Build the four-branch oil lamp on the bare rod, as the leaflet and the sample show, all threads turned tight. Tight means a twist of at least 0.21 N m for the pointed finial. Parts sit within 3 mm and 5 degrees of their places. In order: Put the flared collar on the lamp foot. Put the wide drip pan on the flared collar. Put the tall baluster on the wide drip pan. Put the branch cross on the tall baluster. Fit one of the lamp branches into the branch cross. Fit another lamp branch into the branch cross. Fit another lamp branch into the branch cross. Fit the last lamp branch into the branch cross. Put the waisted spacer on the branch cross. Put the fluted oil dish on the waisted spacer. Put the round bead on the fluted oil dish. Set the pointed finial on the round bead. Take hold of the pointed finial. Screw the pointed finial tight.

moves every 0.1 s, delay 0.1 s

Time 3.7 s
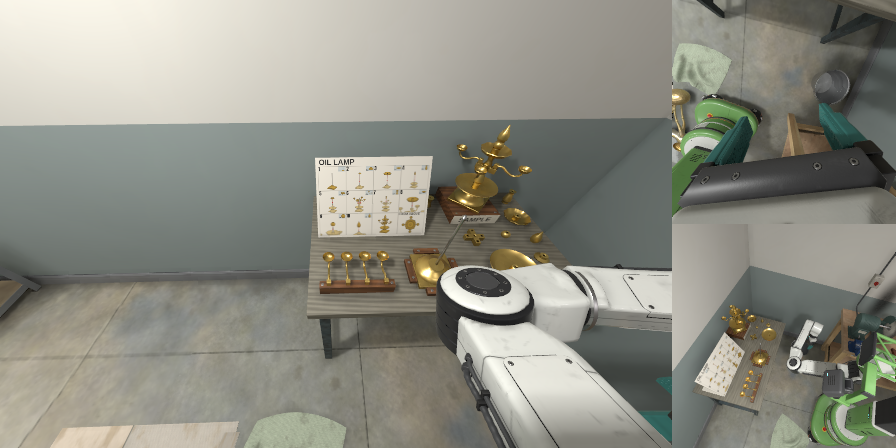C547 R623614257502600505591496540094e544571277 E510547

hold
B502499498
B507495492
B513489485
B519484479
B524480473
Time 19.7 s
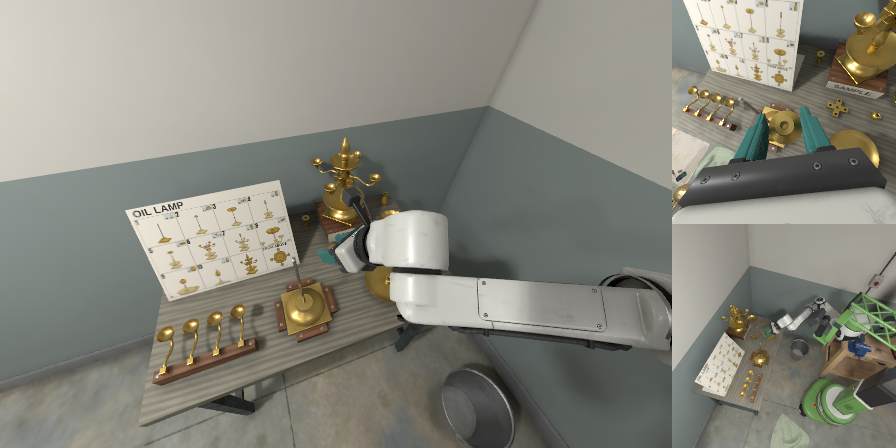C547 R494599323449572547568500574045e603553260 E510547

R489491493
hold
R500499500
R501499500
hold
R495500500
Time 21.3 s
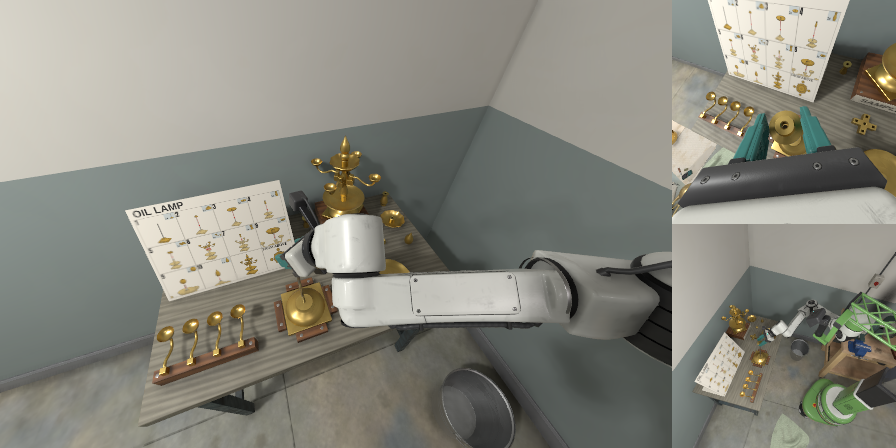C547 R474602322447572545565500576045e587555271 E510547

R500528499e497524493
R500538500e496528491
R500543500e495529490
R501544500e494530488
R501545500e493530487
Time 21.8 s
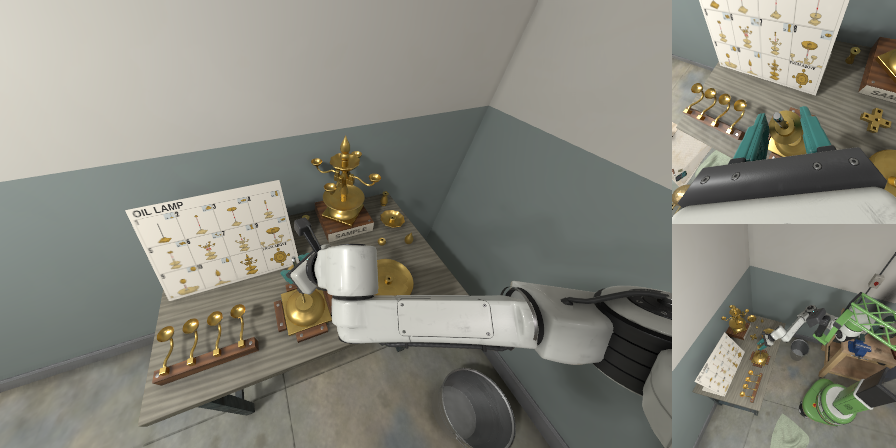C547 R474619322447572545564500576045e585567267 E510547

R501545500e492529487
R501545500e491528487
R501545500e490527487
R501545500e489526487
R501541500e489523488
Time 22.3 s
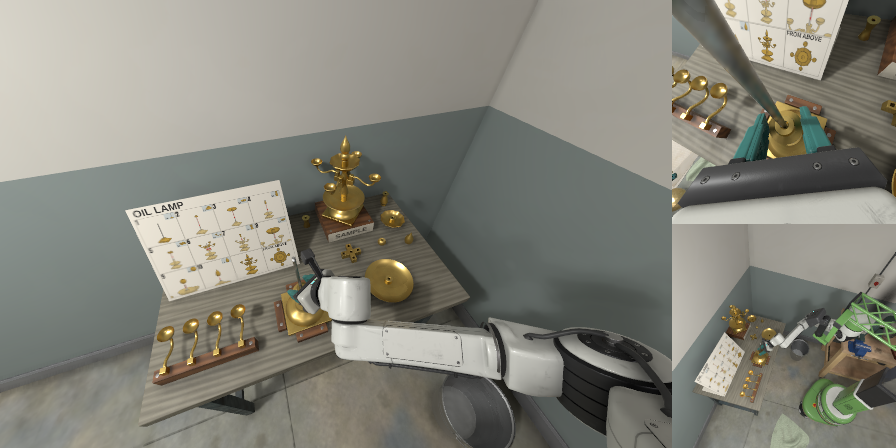C547 R474643322447572545564500577045e581582261 E510547

R501534500e490519489
R501526500e491514492
R500517500e494509495
R500509500e497505497
Re499502499
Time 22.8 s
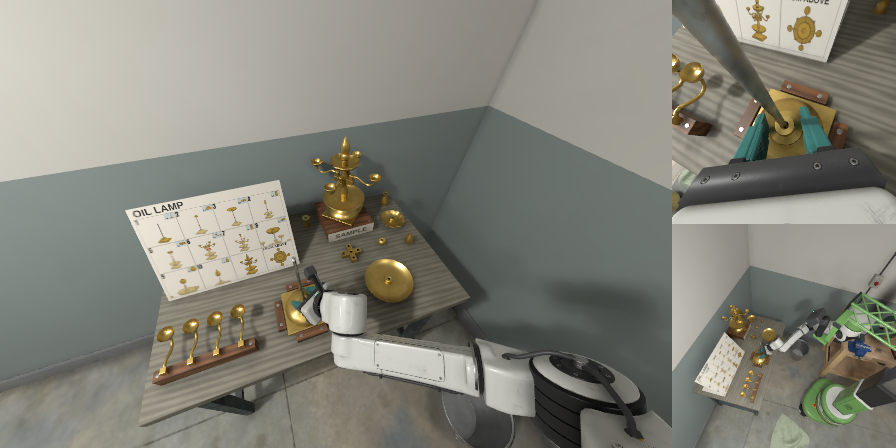C547 R474658322447572545564500576045e576591256 E510547

hold
hold
R501500500500500500521
hold
hold
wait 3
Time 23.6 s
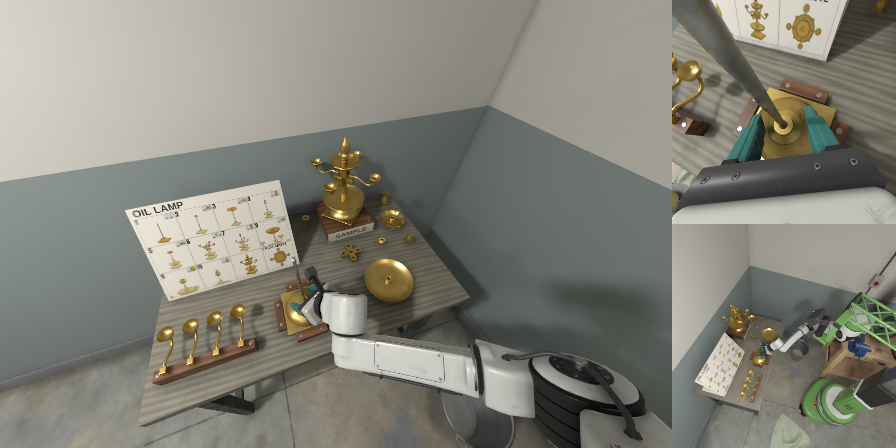C547 R474658322447572545564500576061e576591256 E510547

hold
hold
R502496497
R507490493
R517483492500502500500
R530479493500504500500
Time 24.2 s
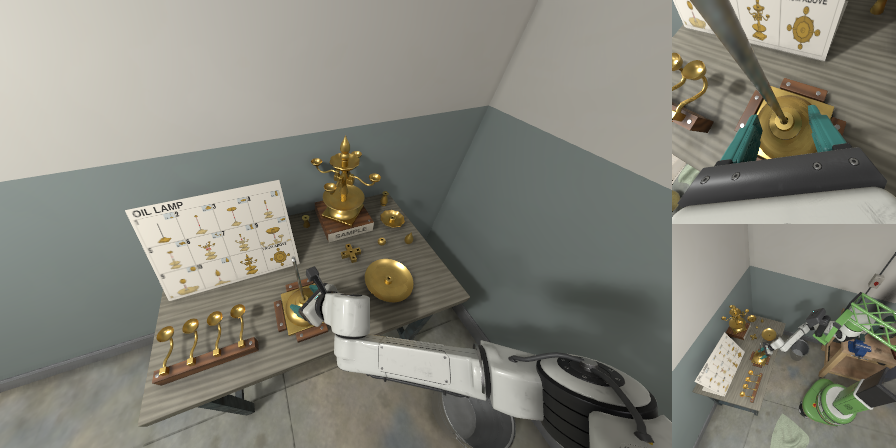C547 R476656320447572545565500576066e578590255 E510547

R542483499501508501485e532498479
R549494510501512501500e527506472
R551502518502514502500
R552505521502515502500
R553506521502515501500
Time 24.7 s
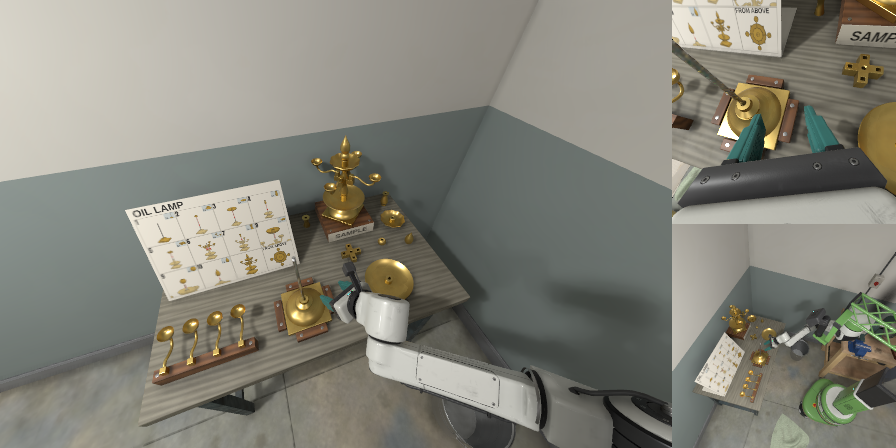C547 R499651324455569556578500563052e592591244 E510547

R552505521502516501500
R553505522503516501500e505513474
R553505521503515501500e502513476
R552505520503515501500
R550505519503515501500
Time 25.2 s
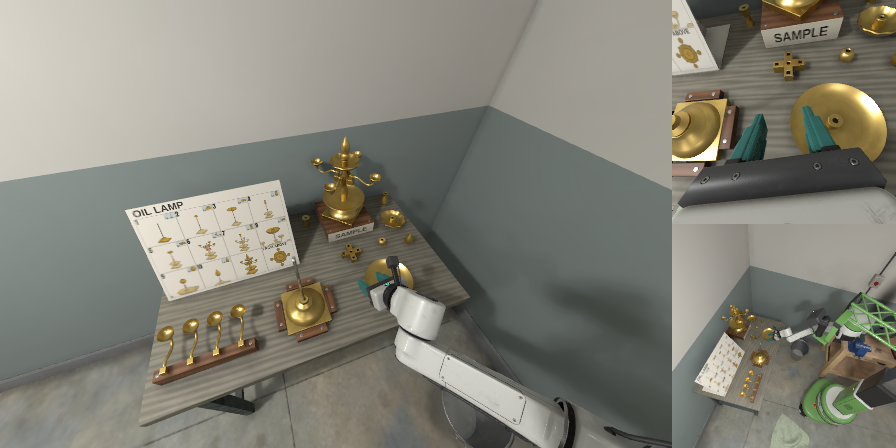C547 R524654334469566568591500542051e596596231 E510547

R543504516502513501500
R532503512501509500500
R519501507501506500500
R508501503
hold
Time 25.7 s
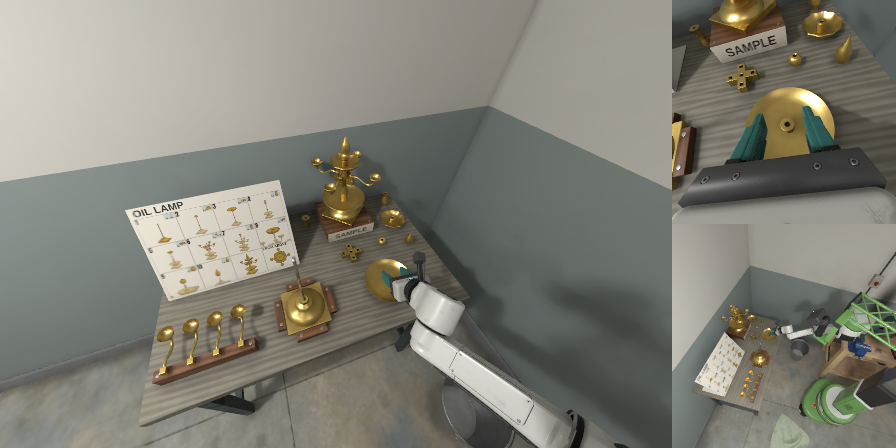C547 R544656341482564575597500523051e596599226 E510547

hold
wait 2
R498506504
R497513508
R496519509
R497521507
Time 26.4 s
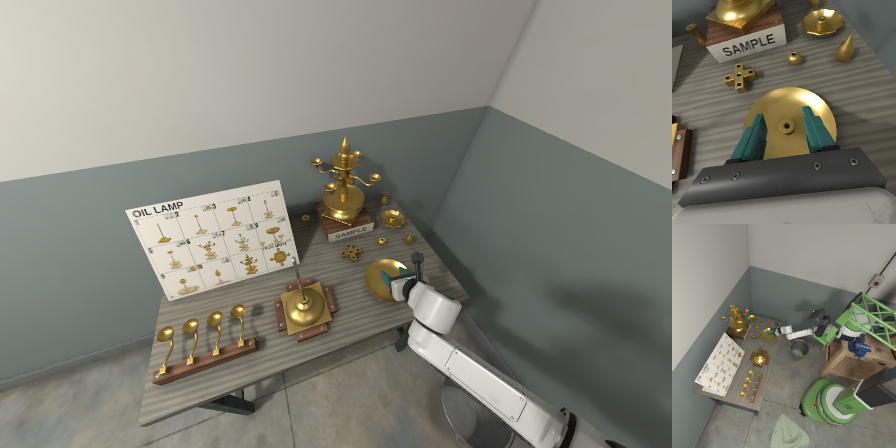C547 R543659343482564575597500523051e593600227 E510547

R498520504
R500516502
R500509500
R500503500
hold
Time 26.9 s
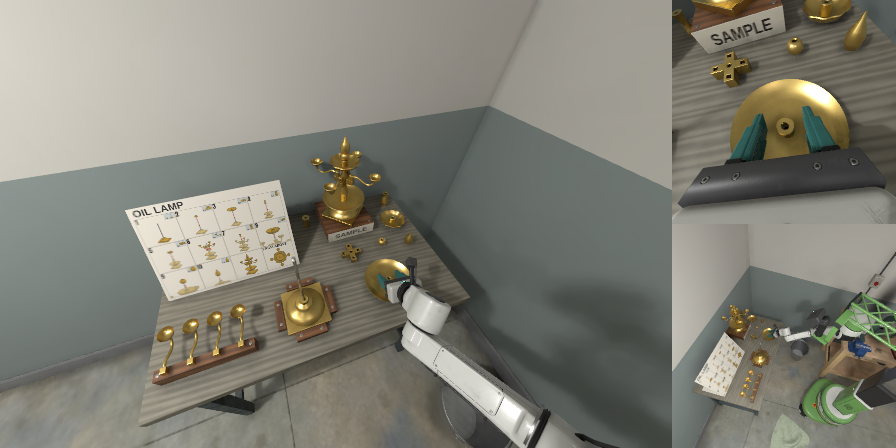C547 R542668345482564575597500523051e587604229 E510547

R500500500500500500460
R500499500500500500460
R500499500500500500460
hold
R500500499500500500460
hold
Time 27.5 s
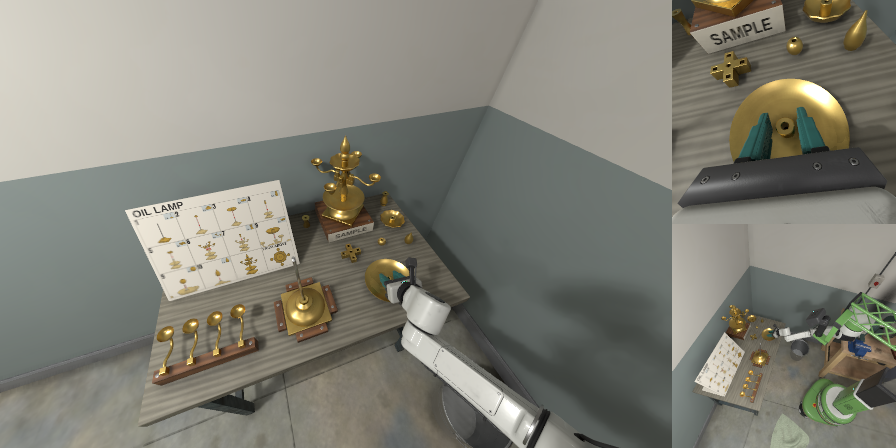C547 R542668345482564575597500523032e587604229 E510547

hold
hold
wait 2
R499490500e504498499
R498478499500499500500e511493501
R491462498500498499500e519485504
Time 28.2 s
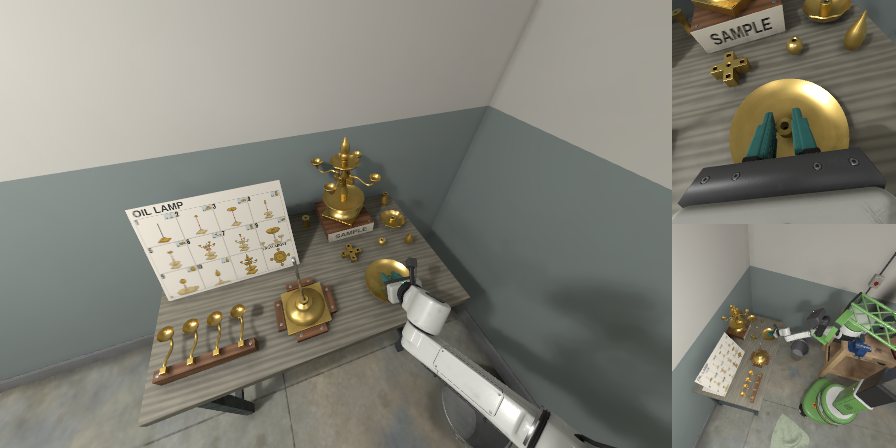C547 R542668345482564575597500523025e587604228 E510547

R483452495500496500500e521481507
R472450491500494500500e519480510
R467452490501492500500e515480513
R462454489501492500500
R463453489501492500500
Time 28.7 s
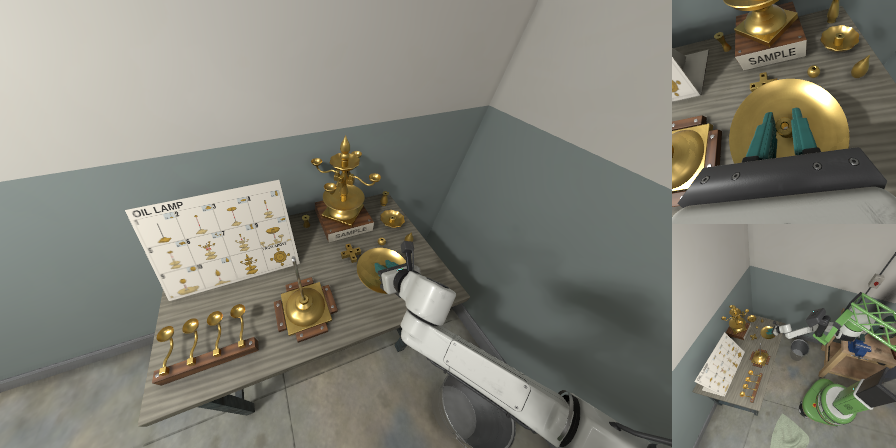C547 R532645342477564573595500531025e597595232 E510547

R464452488500491500500
R466451489500491501500
R467450490500491501500
R469449490501492500500e503474523
R471448490501492500500e502472523
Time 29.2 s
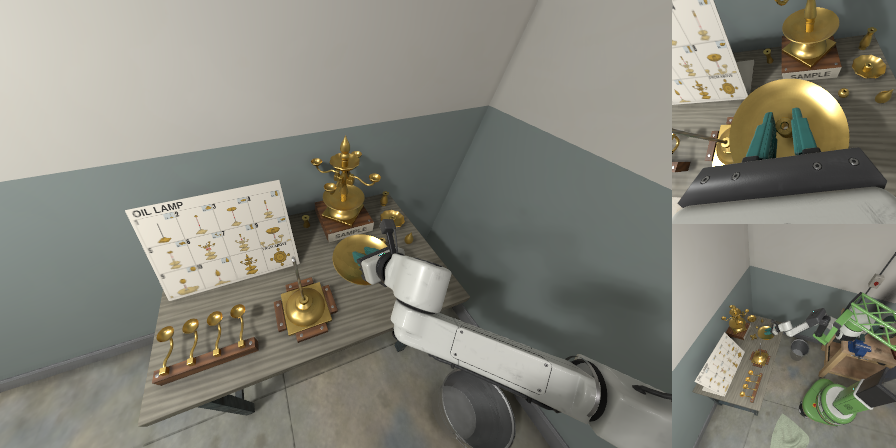C547 R514621336466564569590500544025e601582243 E510547

R472448490500491500500e501469524
R472448490500490500500e500465525
R469451489500490500500e497465525
R461463486501489501500e489472525
R452478483501487501500e482483524
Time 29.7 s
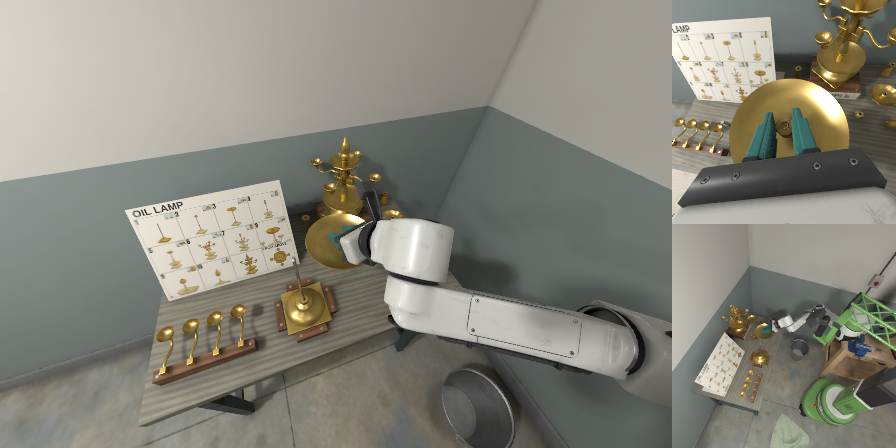C547 R499595331456564562581500558025e601566256 E510547

R448495481500485500500e477493522
R451505482500486500500
R465513487500490500500
R481515492
R494510497500498500500
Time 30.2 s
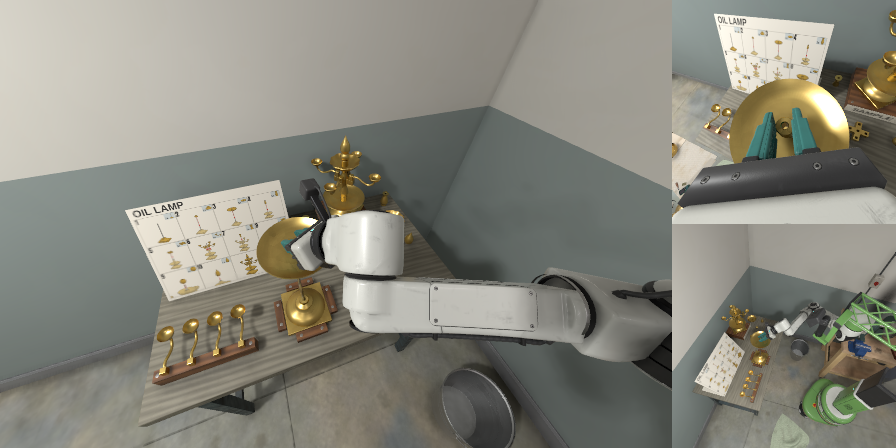C547 R475593322443564551566500575025e590562267 E510547

hold
hold
hold
hold
R501502500
R501506500
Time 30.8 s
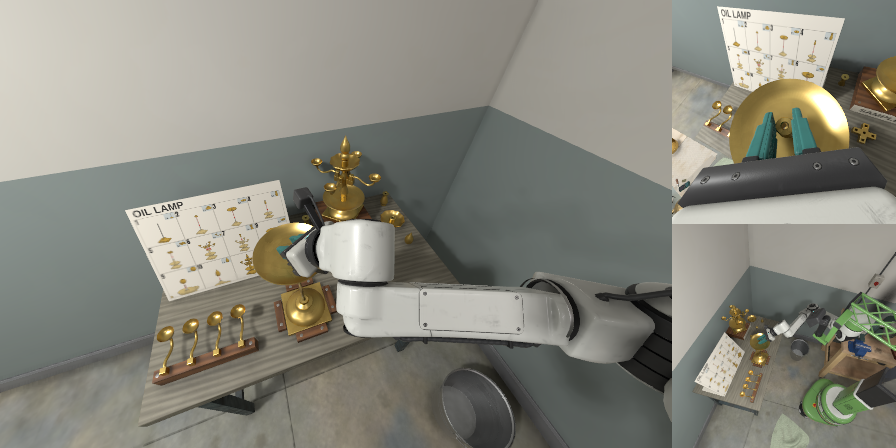C547 R473596322442564550565500576025e589564267 E510547

R501509500
R501509499
R500515499
R500524499
R500534500
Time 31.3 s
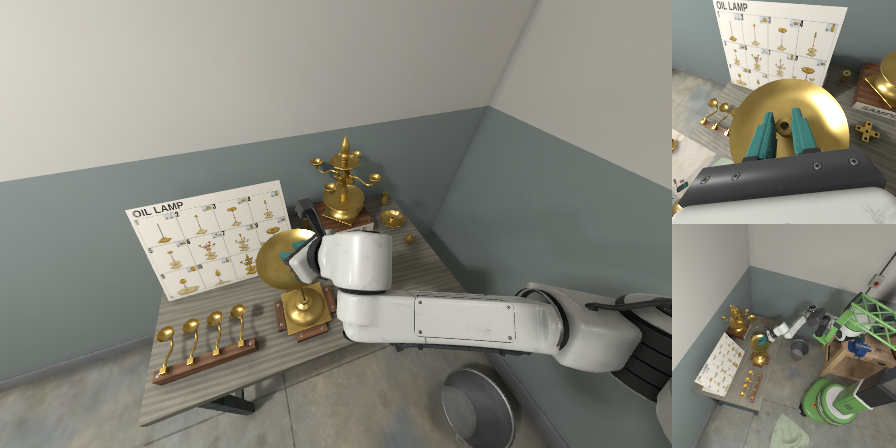C547 R474602322442564550565500576025e588567265 E510547

R501540500
R501543499
R501544499
R500544500e491530482
R500544500e490530482
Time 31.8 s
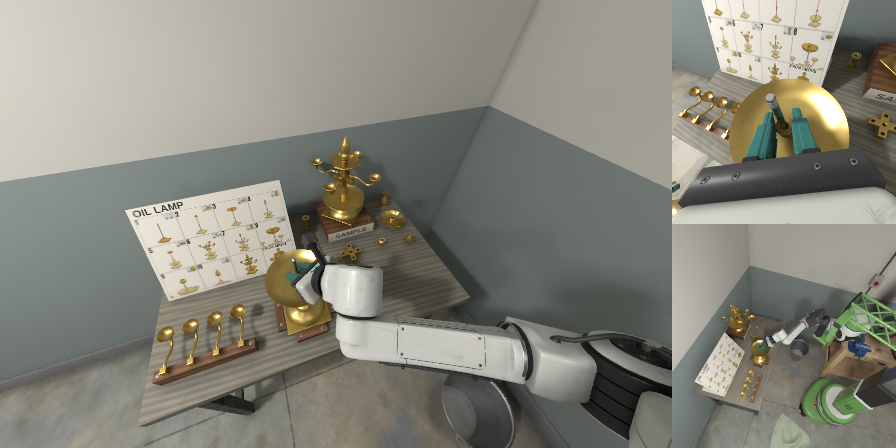C547 R474623322442564550565500576025e586580259 E510547

R501544500e490526483
R501543500e490523485
R501537500e490519487
R501529499e492514490
R501519499e494509493
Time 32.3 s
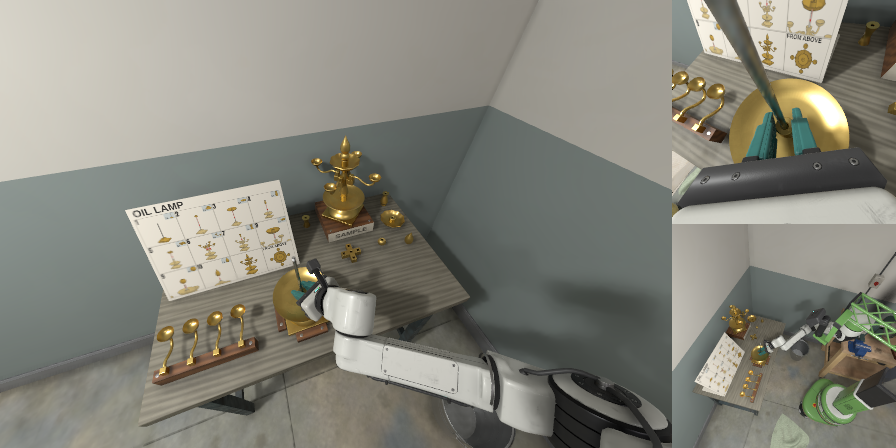C547 R474647322442564550565500576025e580593251 E510547

R500512500e496506496
R500505500e498503498
Re500501500
hold
hold
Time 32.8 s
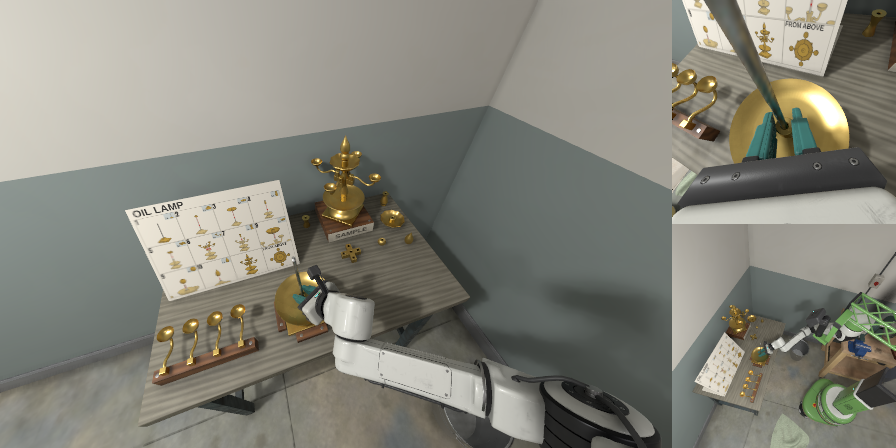C547 R474652322442564550565500576025e578596249 E510547

hold
R500500500500500501518
hold
hold
hold
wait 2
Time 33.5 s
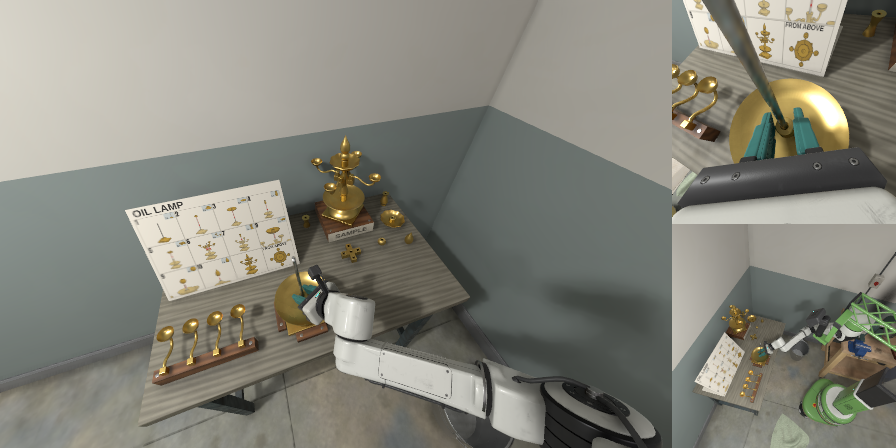C547 R474652322441564550565500576028e578596248 E510547

hold
hold
R503496497
R509490492
R521482491501502500500
R534476496501506500500
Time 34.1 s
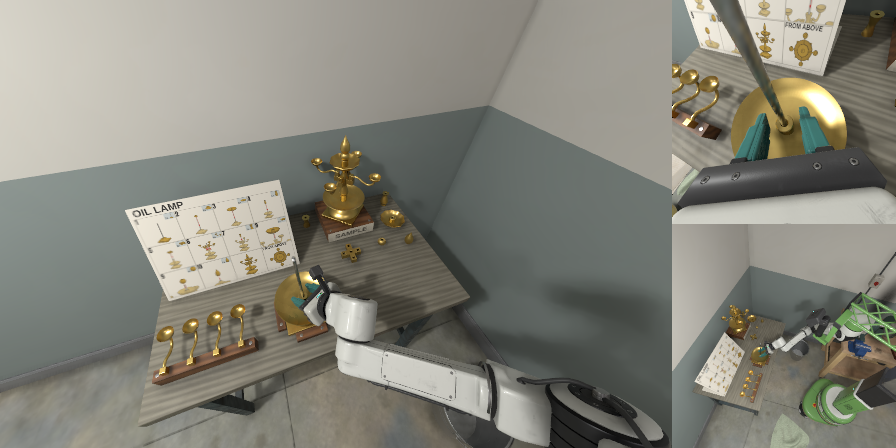C547 R475651321441564550565500576043e581596248 E510547

R543477506500509500519
R548483521500513500500
R551490528500516501500
R553496528501516501500
R556502524501516500500e509508477
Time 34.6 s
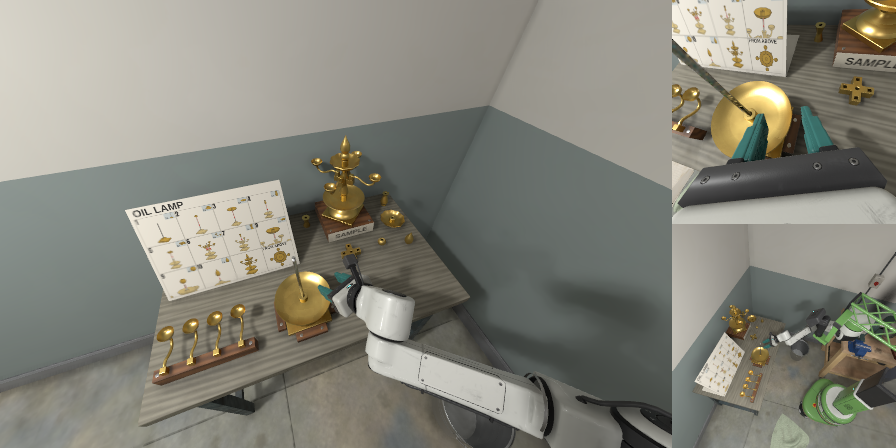C547 R494641325449563559576500565048e593592240 E510547

R557508519501516500500
R557511515501516500500
R557512516501517500500
R556512518501518501500
R554512520501519501500e489516484
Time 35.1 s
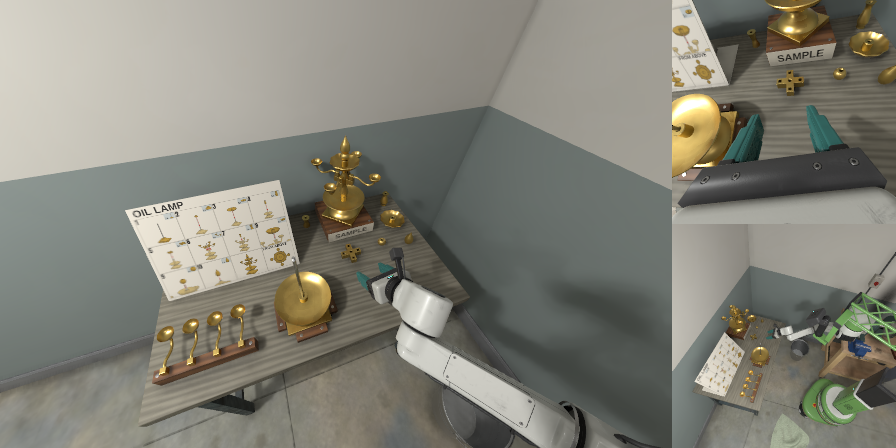C547 R527644336470562573592500538062e597597228 E510547

R546510519501517500500e487515489
R533507515501513500500e488511495
R520503509500508500500e492506498
R509501504500504500500e496503499
hold
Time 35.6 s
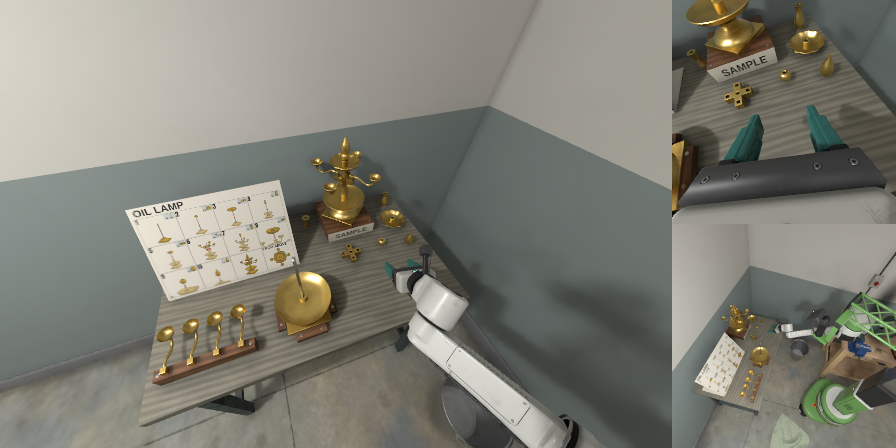C547 R547649344489561579599501514062e592603224 E510547

hold
hold
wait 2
B502500500
B507501500
B511502500
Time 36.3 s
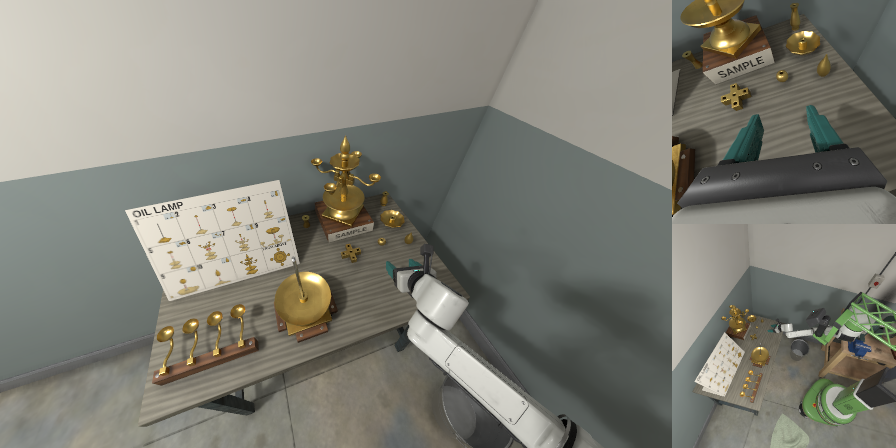C547 R548649345490561579599501513062e592603224 E510547

B515502500
B519502500
B523503500
B527504500
B531504500
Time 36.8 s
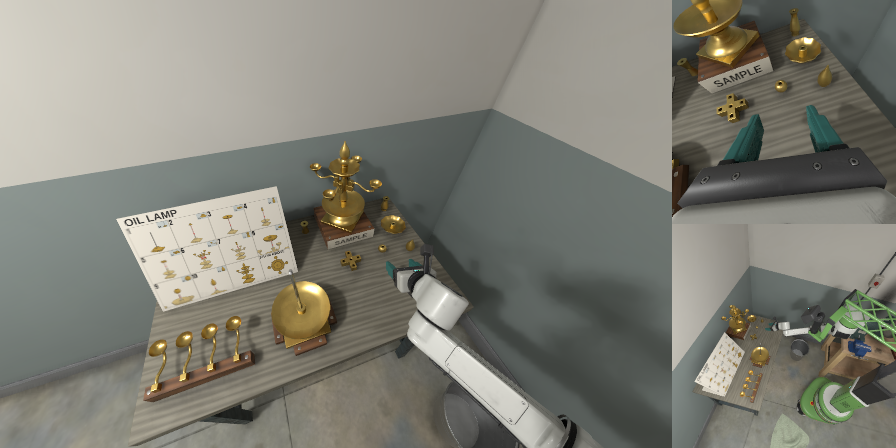C547 R548649345490561579599501513062e592603224 E510547

B534505500
B536505500
B537505500
B539506500
B540506500
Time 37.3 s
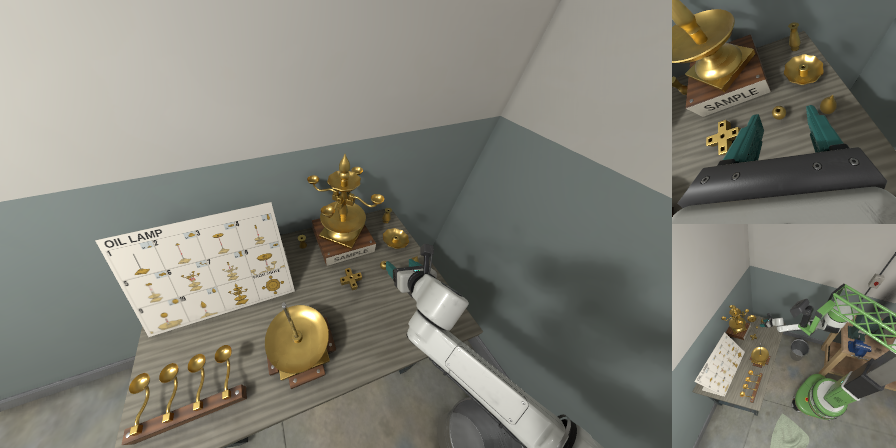C547 R548649345490561579599501513062e592603224 E510547

B540505500
B540505500
B539506501
B538506501
B536505500
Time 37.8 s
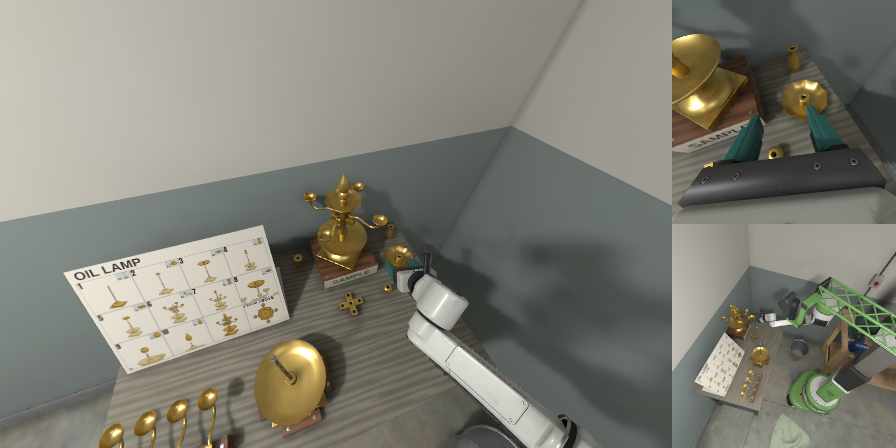C547 R548649345490561579599501513062e592603224 E510547

B533504500
B531504500
B528504500
B524503500
B519503500
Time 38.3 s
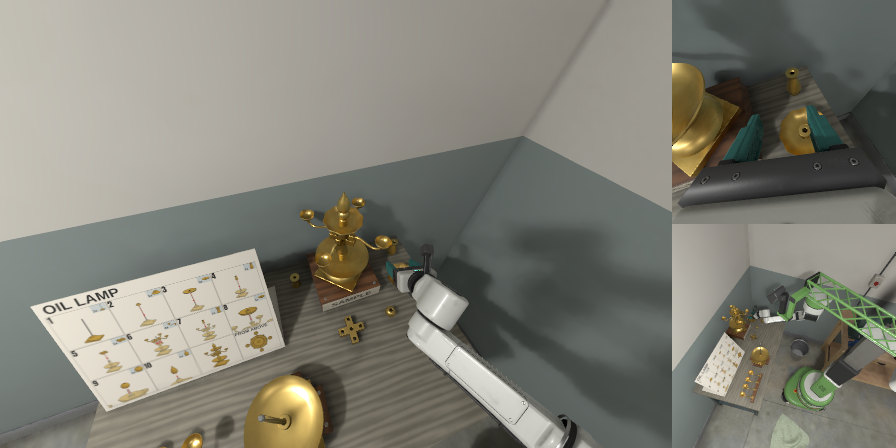C547 R548649345490561579599501513062e592603223 E510547

B515502500
B512502500
B507501500
hold
hold
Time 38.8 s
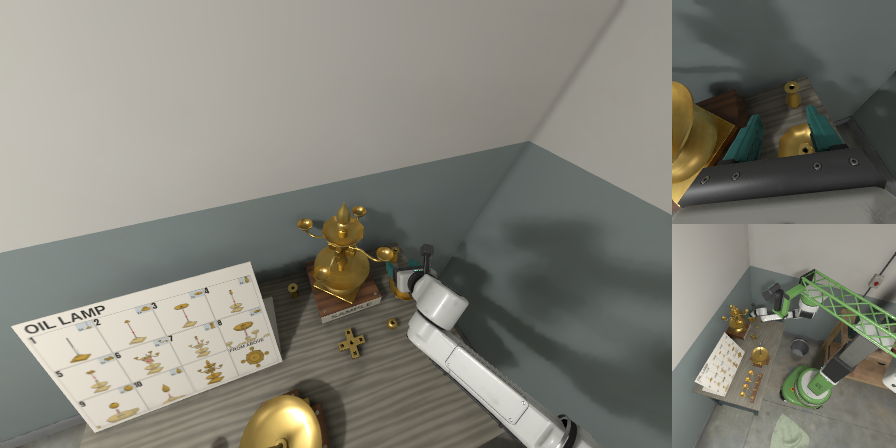C547 R548649344490561579599501513062e592603223 E510547

hold
R500500508
R501499517
R501499528
R501499534500500499500
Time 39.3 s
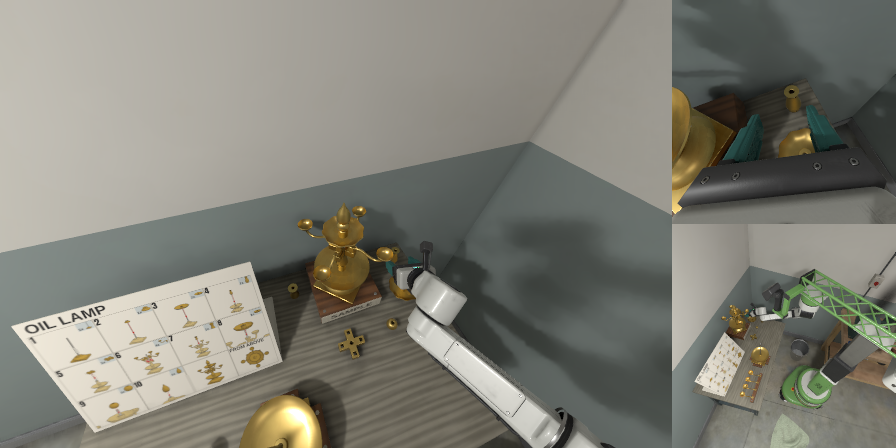C547 R548649348490561579599501513062e591602227 E510547

R501499531
R501498522
R501498511
hold
hold
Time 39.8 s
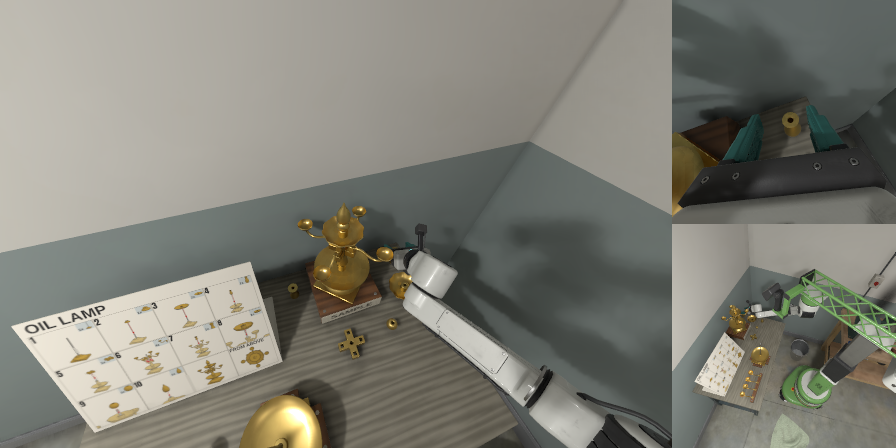C547 R549649361490561579599500513062e588597239 E510547

hold
hold
R499500500
R499501500
hold
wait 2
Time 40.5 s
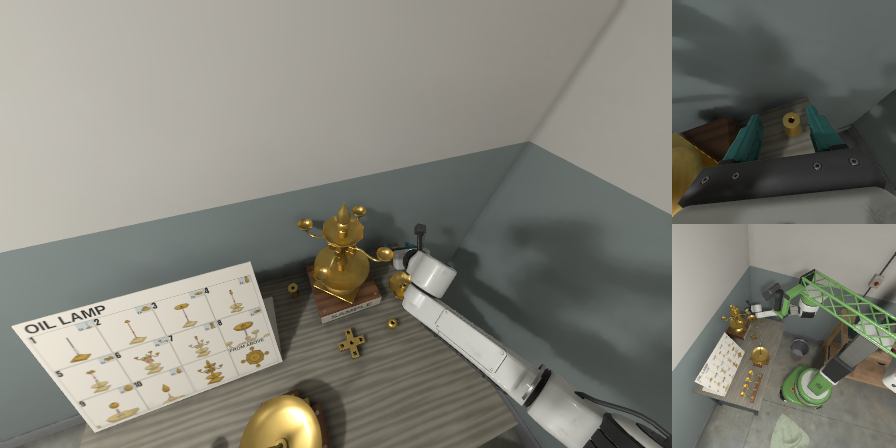C547 R548649361490561579599500513062e588597239 E510547

R502504506
R504509513500499500500
R504514513
R503517508
R501520503
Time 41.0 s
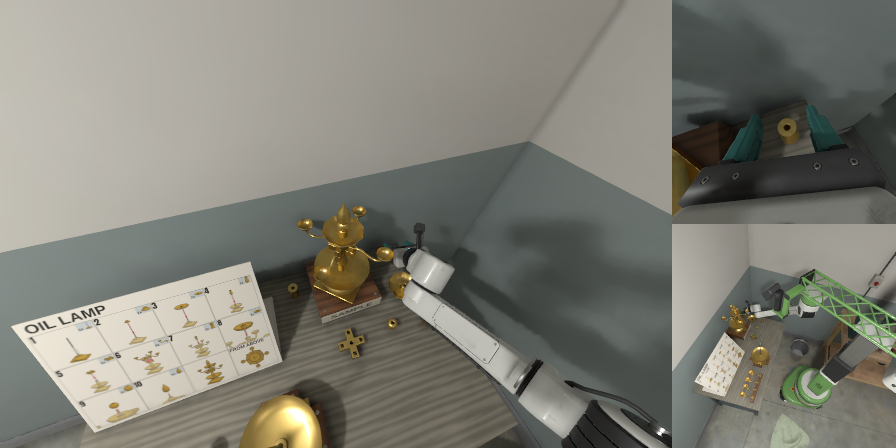C547 R550654365489561578599500513062e586597242 E510547

R501521501
R500521499
R500520499
R499519500
R500516500
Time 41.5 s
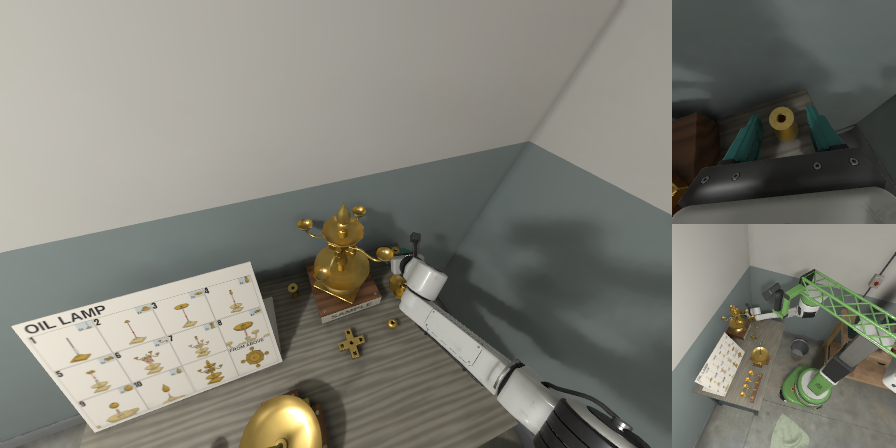C547 R550664366489561578599500514062e579600243 E510547

R500510499
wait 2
R500499500500500500460
R500499500500500500460
R500499500500500500460
hold
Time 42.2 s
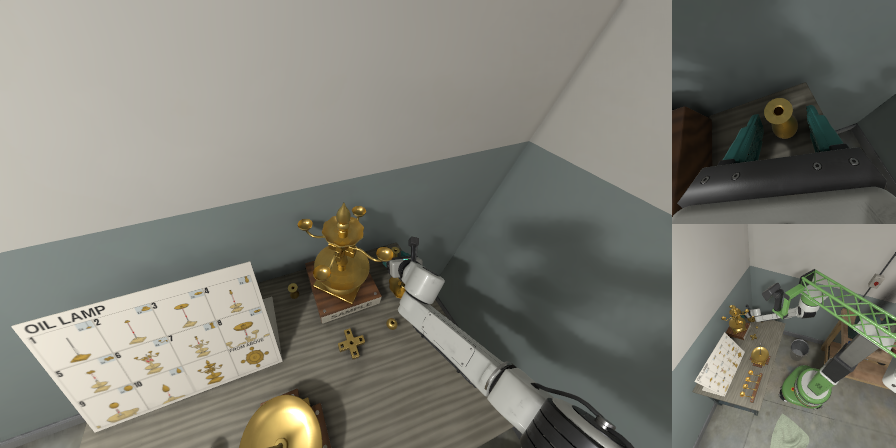C547 R550668366489561579599500513062e575602243 E510547

R500500500500500500460
R500500500500500500460
R500499500500500500465
hold
hold
hold
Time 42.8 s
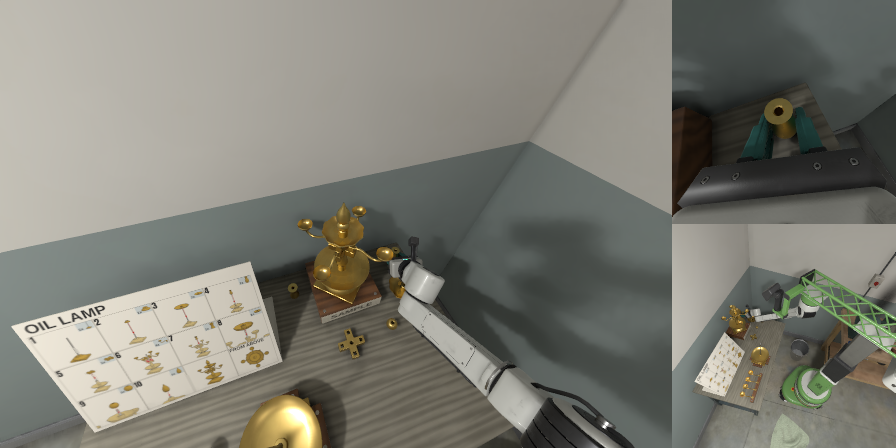C547 R550668366489561578599500513033e576602243 E510547

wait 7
R500498501
hold
hold
hold
R500489499
R500478497
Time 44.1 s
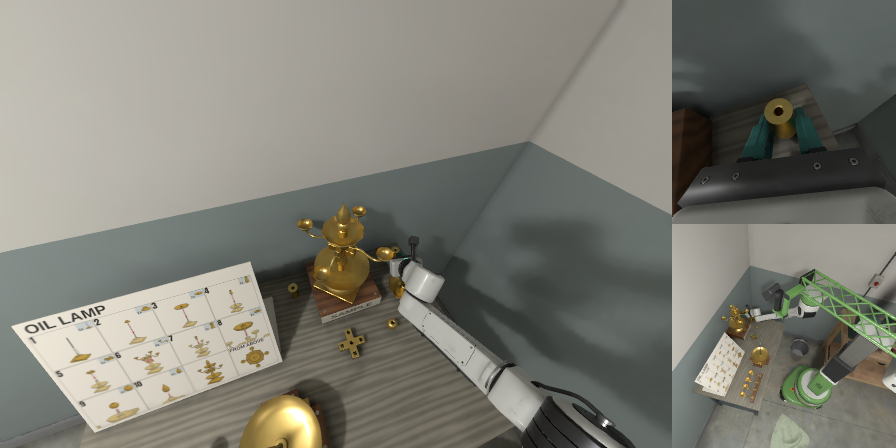C547 R550668366489561578599500513033e576601244 E510547

R500468487
R499463475e530499476
R498464463
R497469455
R497472452
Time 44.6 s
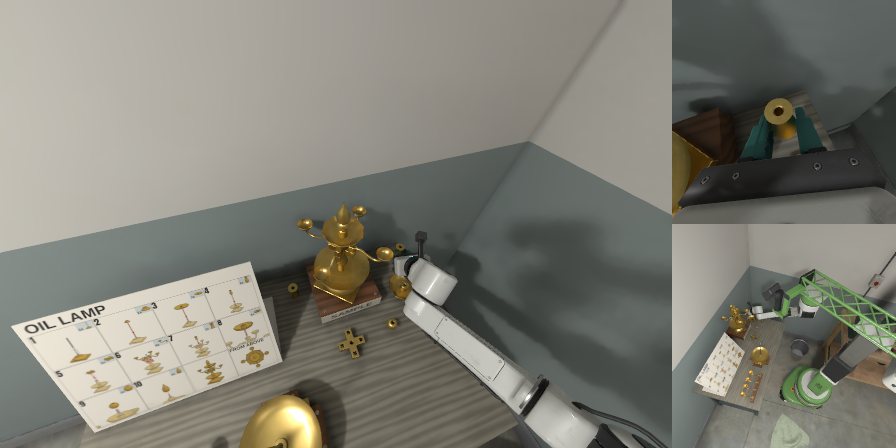C547 R550654359490561579599500513033e588600234 E510547

R497472452
R497473453
R498474456
R498480466e510499474
R498486477
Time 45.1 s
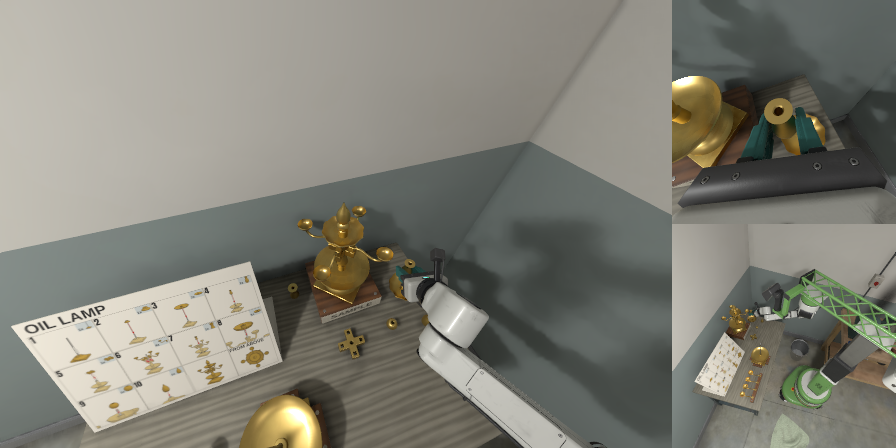C547 R548638332490561579599500513033e599601215 E510547

R499493488
hold
hold
hold
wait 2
B494501500
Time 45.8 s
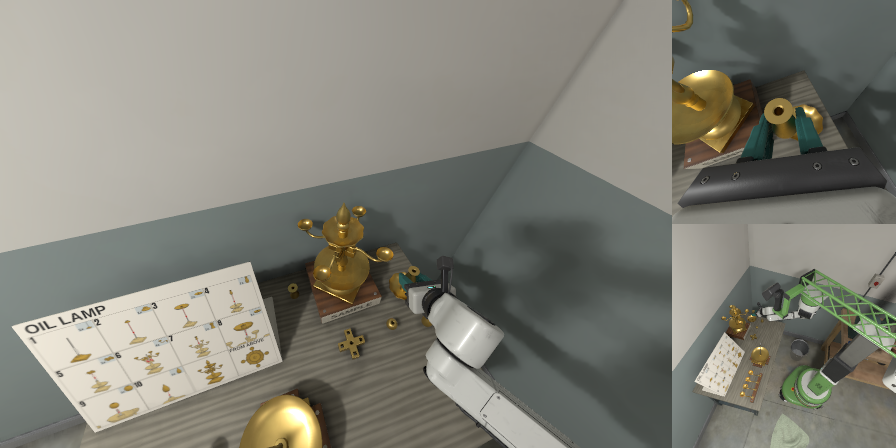C547 R548635326489561578599500513033e601601210 E510547

B484503500
R499497498 B474504500
B464506500
B455508501
B448509501
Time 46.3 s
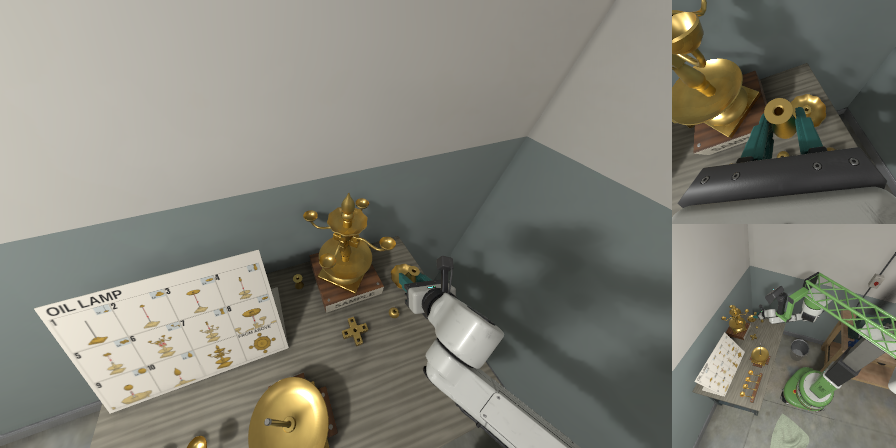C547 R548635326489561578599500514033e600601207 E510547

B442509500
B437510500
B435511501
B435511501
B437511500
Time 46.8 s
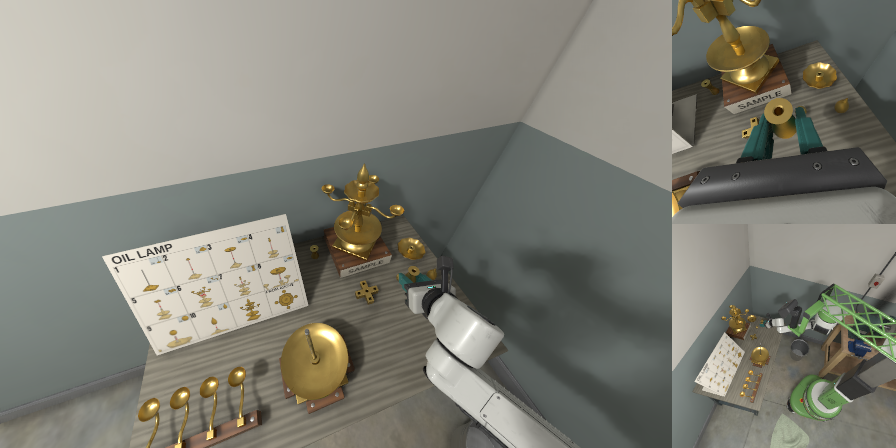C547 R548635326489561578599500514033e601601210 E510547

B441510500
B446509501
B454507501
B463506500
B474505500
